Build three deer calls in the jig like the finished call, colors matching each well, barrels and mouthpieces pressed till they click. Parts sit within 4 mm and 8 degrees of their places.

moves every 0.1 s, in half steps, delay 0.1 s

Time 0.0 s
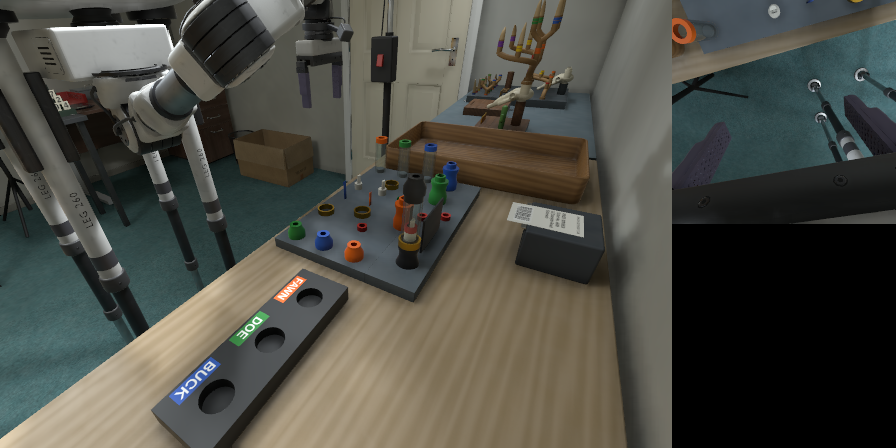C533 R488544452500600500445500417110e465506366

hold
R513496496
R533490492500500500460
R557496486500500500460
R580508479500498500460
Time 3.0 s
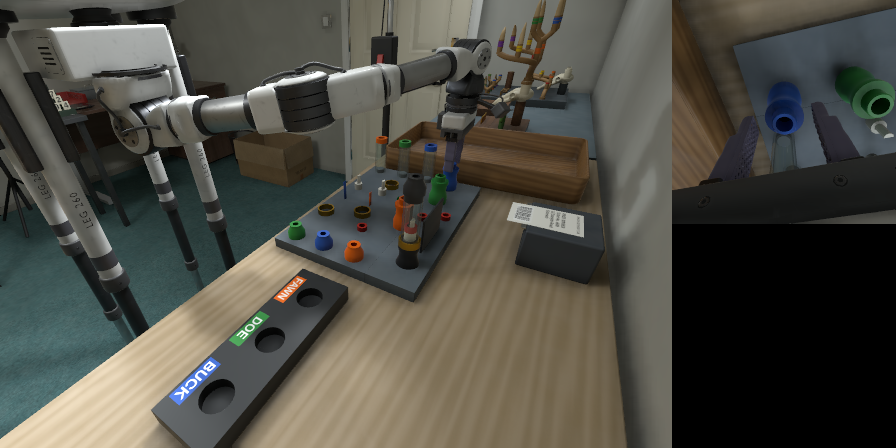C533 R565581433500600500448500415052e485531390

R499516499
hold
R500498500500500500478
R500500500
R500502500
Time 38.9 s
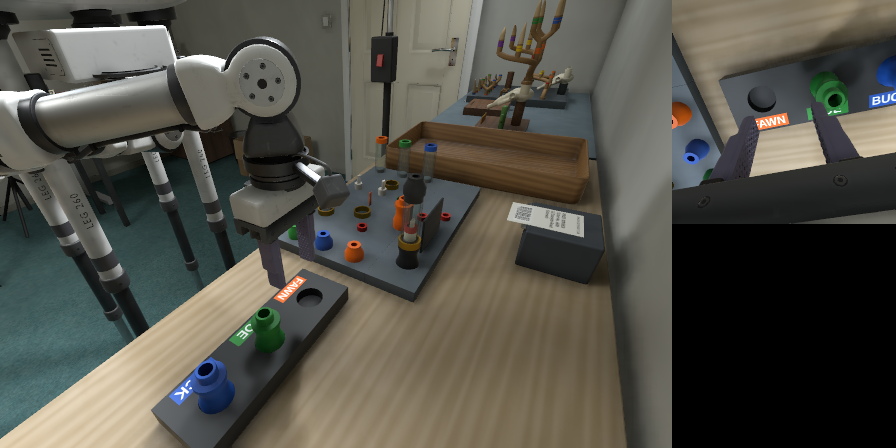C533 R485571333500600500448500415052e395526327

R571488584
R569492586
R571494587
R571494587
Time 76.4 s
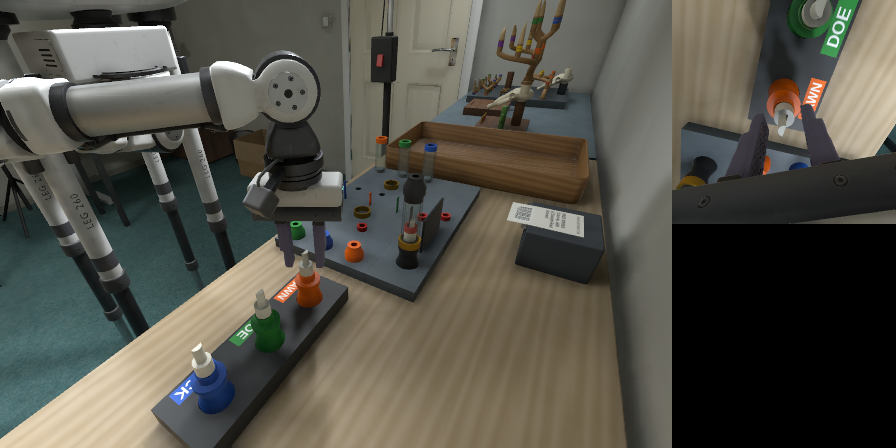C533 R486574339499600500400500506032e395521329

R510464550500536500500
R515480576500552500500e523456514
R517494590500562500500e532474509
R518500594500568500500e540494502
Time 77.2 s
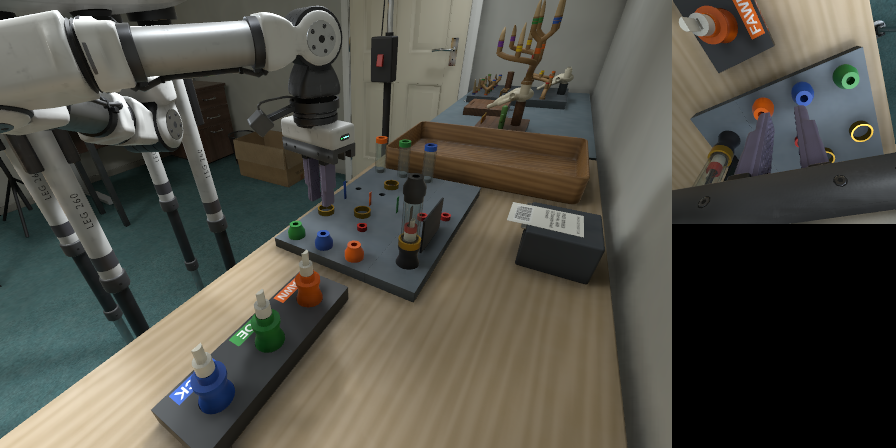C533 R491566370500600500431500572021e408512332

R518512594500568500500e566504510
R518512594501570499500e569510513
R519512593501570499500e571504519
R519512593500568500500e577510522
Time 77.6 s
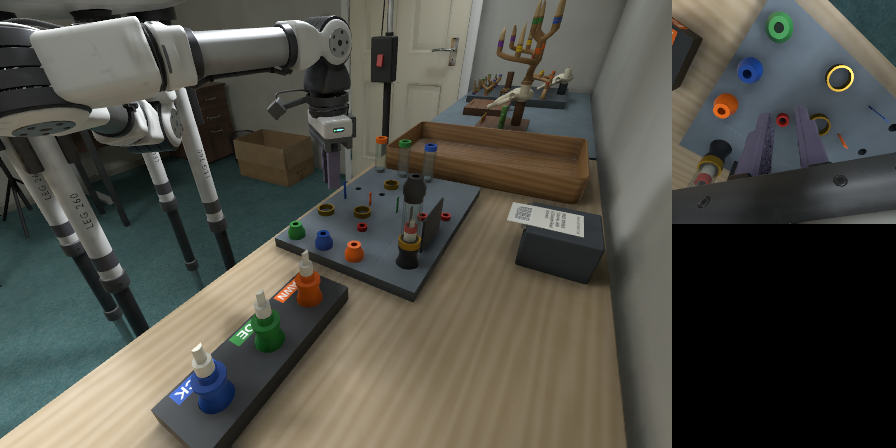C533 R494568390500600500475500597021e422513334

R518516594500568500500e576500531
R517520593500568500500e578504535
R517524590500566500500e578512535
R516532583501560499500e570508539
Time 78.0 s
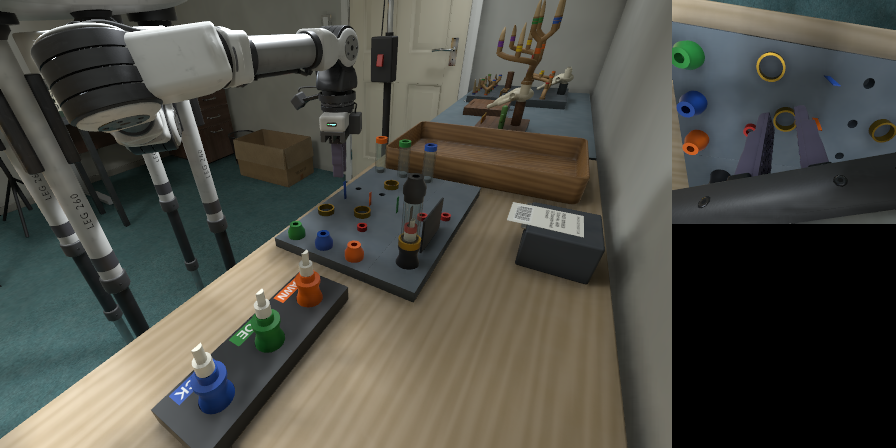C533 R498572410500600500524500597021e439513341

R511540557501542499500
R506540530500524500500
R502524511500510500500
hold
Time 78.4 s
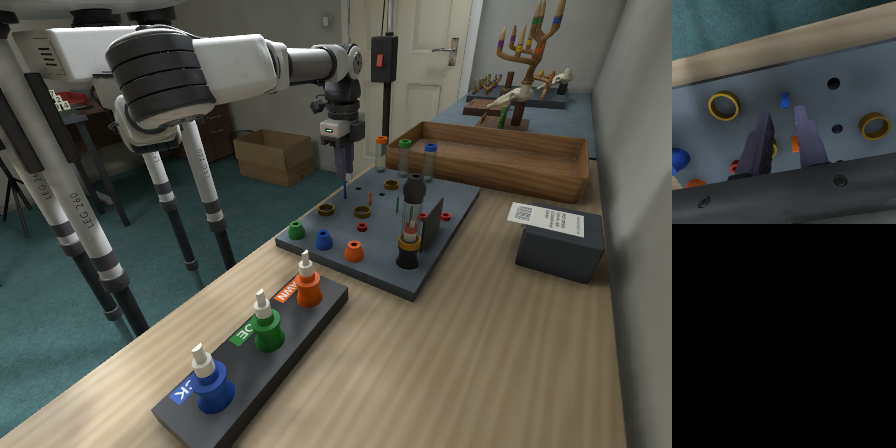C533 R500579423500600500554500584021e450515347

R500500500
hold
R499504499
R497520497
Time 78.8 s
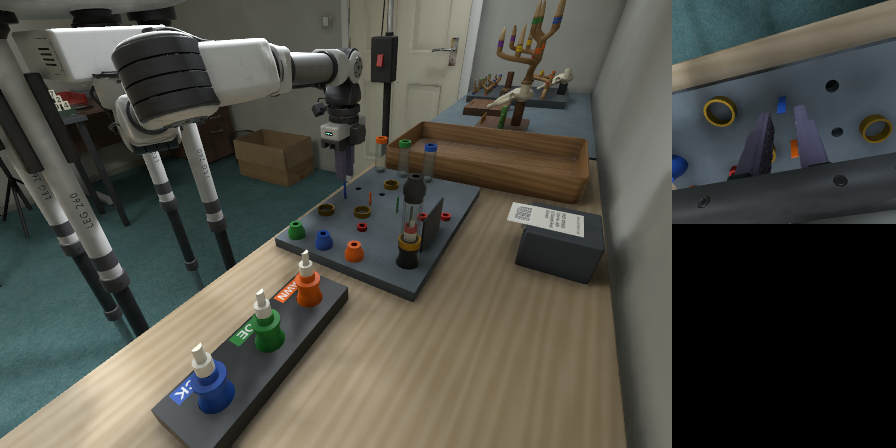C533 R500580424500600500555500584021e451515347

R497536497
R499540499
R500534500500500500487
R500522500
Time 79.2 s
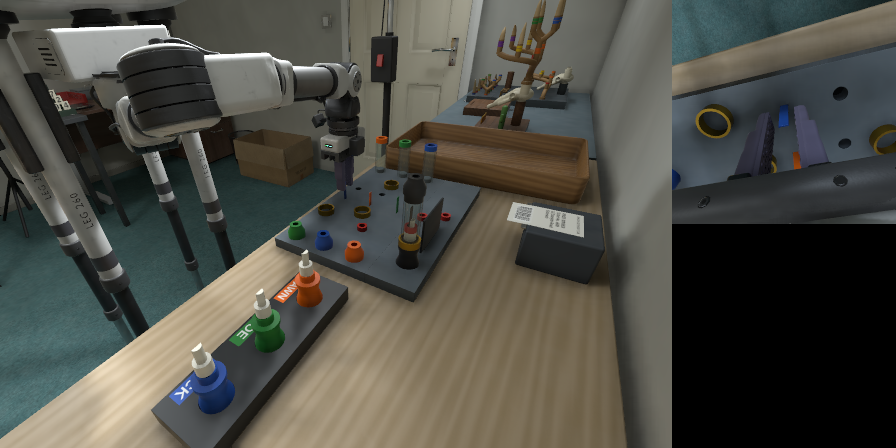C533 R500587423500600500555500584021e451518347

hold
R500502500
hold
hold
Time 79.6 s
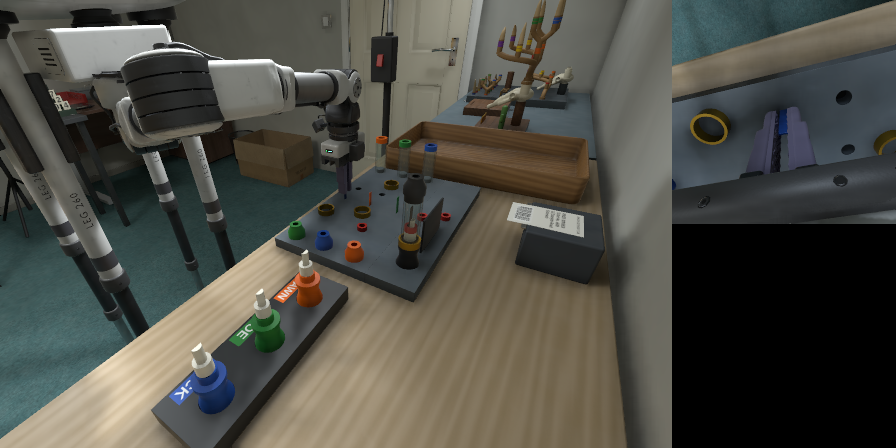C533 R500589423500600500555500584009e452519347

R500500500500500500497
hold
hold
R500474500
R497448494
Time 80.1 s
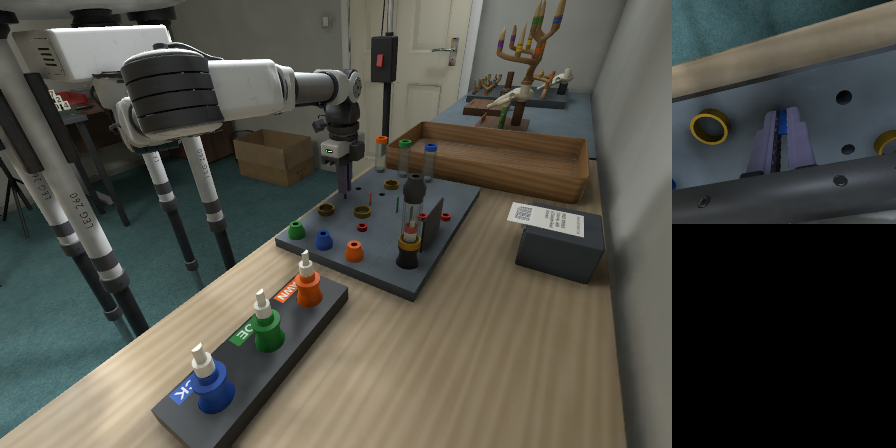C533 R500589423500600500555500584008e452519347

R489440470
R480448440
R472456415501500501500e419496455
R467462403e409506453
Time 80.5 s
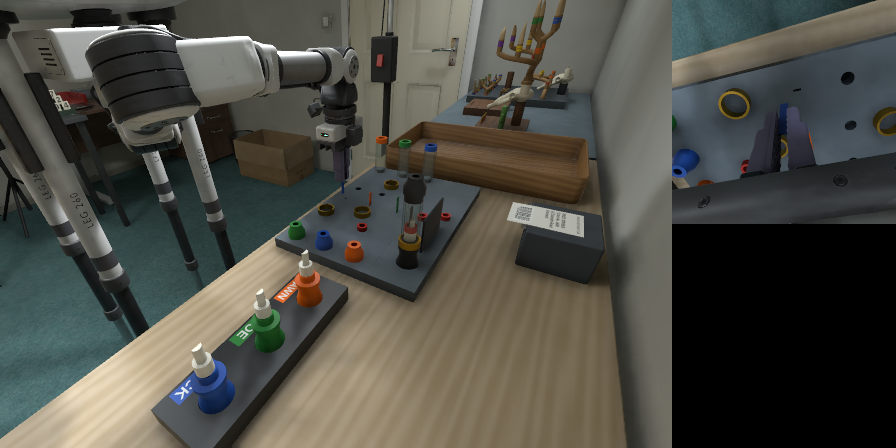C533 R498578417500600500555500584008e444514343

R467468398501500501500
R467472398500500503500
R467474398501500504500
R466474396
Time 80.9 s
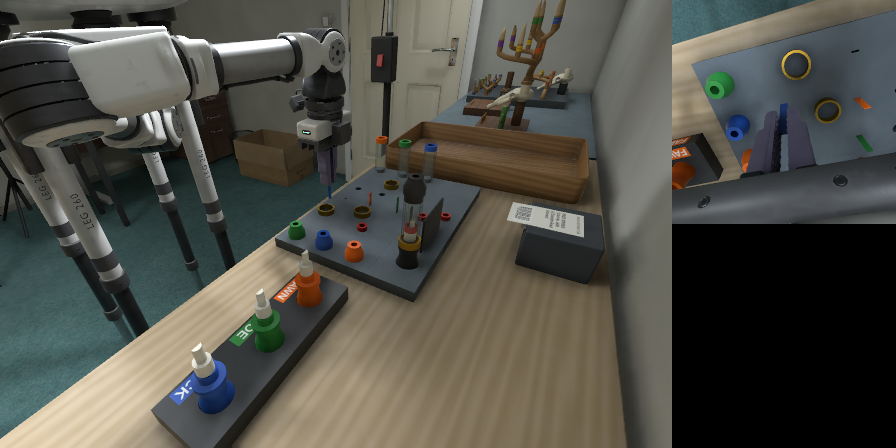C533 R491571395499600501555500584008e424516334

R466476396
R466478396501498501500
R466476396
R466478396500500503500e435514494
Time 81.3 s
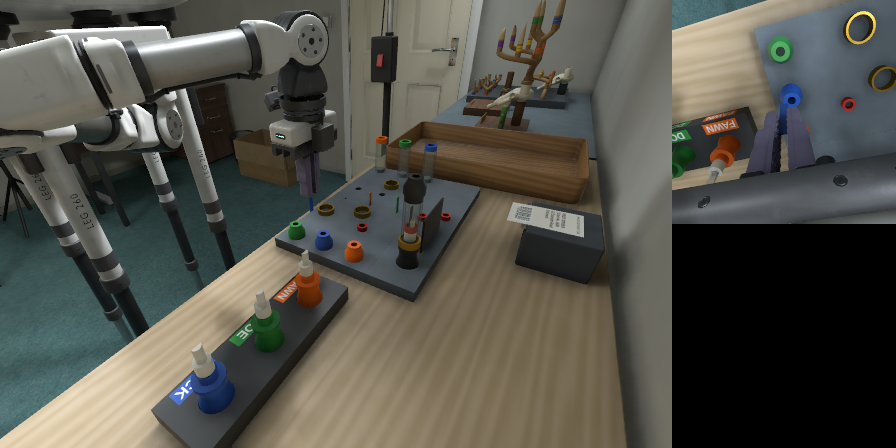C533 R484566373498600502554499584008e405518330

R466478396500500503500e442508499
R466478396500500503500e441480510
R466478396500500503500e447474513
R466478396
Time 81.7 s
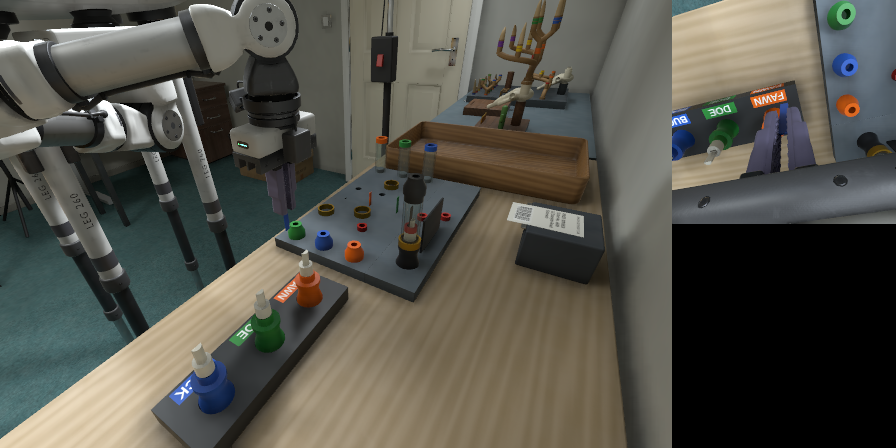C533 R477561350496600503554499584008e391518330

R466480396501500501500
R467482395
R467484395500500503500e481476512
R466486396e487472512
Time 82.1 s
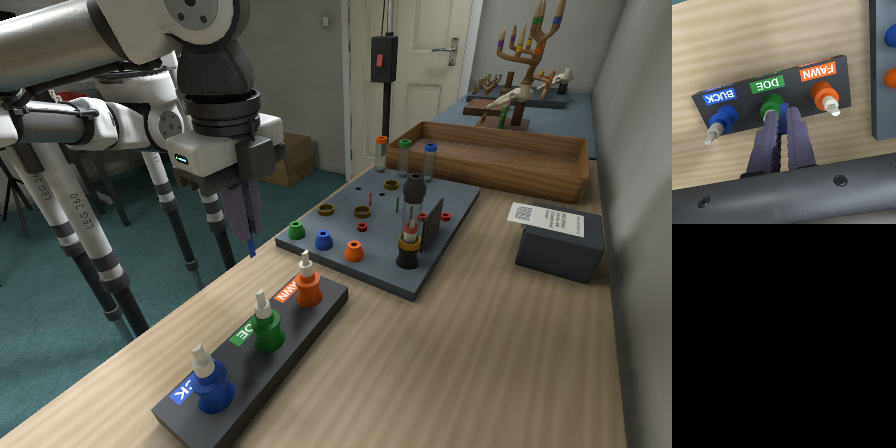C533 R470556328495600504554499584008e384518331

R467490401e496490504
R471502408500498500500e500506497
R478516434
R488524463499500501500
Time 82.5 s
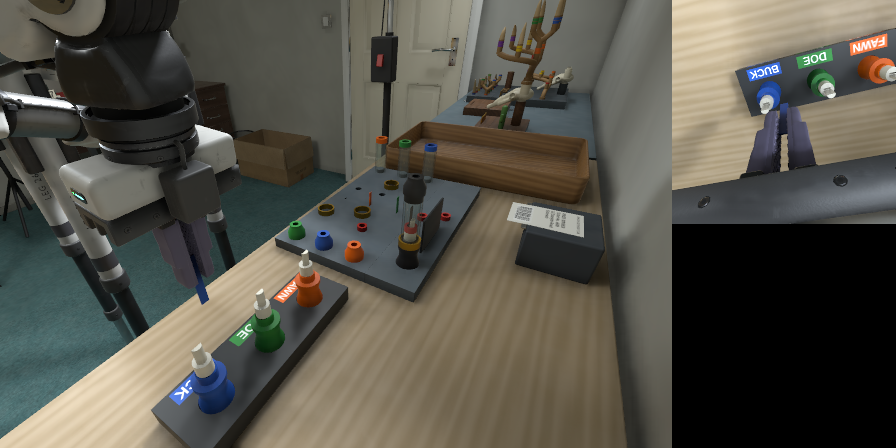C533 R463555306494600505554499584008e382515332

R494520484
hold
R500500500500500500500
hold
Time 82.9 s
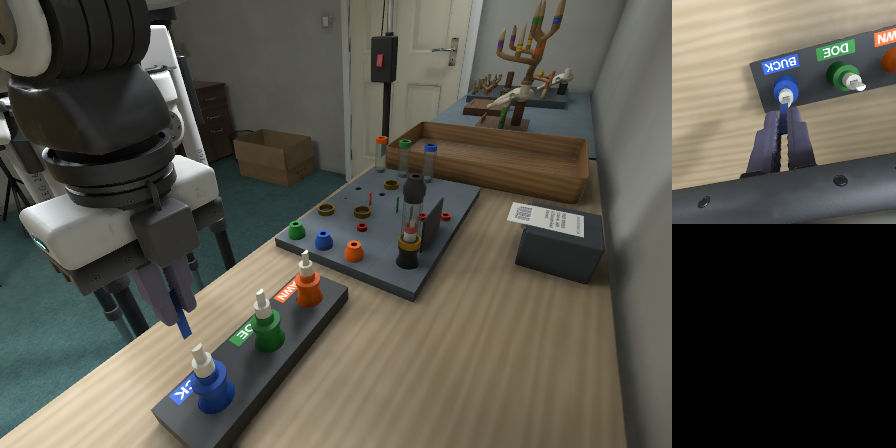C533 R461558301493600505554500584008e382517331

R503502500
R503518500
R503534500
R504538499
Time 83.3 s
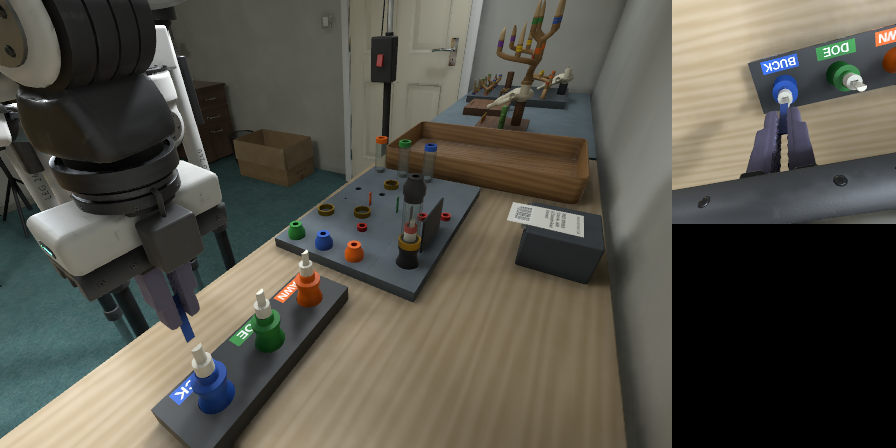C533 R462561301493600505554500584008e382517331

R503534497
R501520499
hold
hold
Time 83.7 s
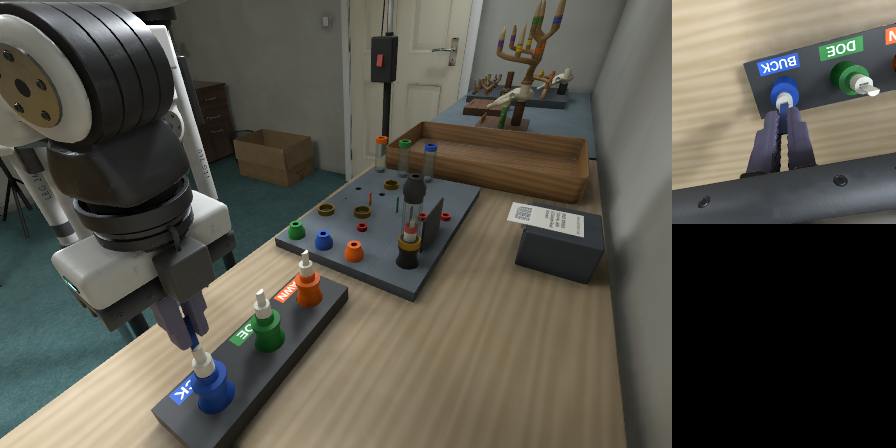C533 R462566301493600505554500584008e382521330

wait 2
R500502500
R500504500
R500506500
R500508500
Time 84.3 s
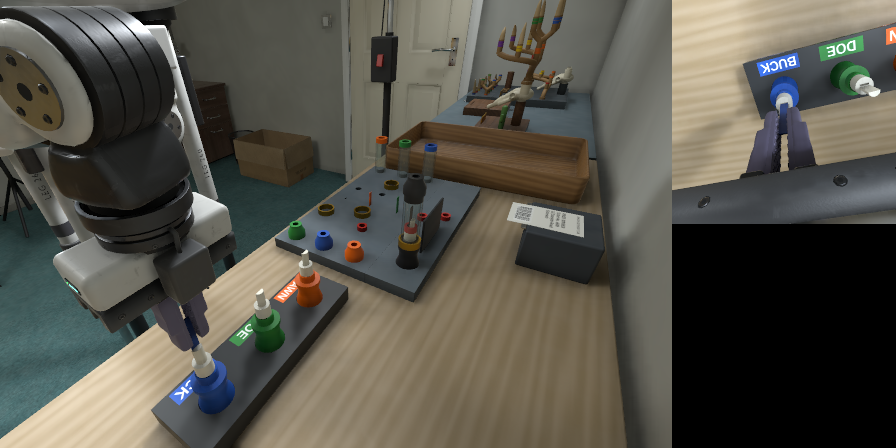C533 R462567301494600505554500584008e382521330

R500510500
R500512500
R500510500
R500508500
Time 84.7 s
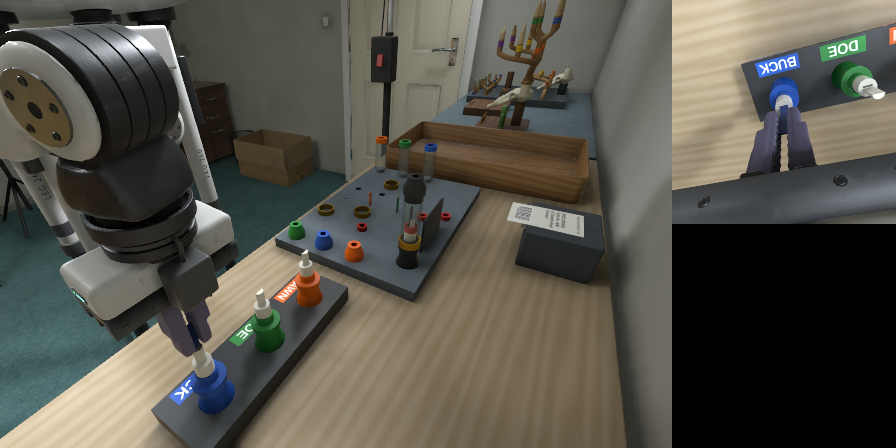C533 R462569301494600505554499584008e381522330

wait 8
R500500500500500500513
hold
hold
hold
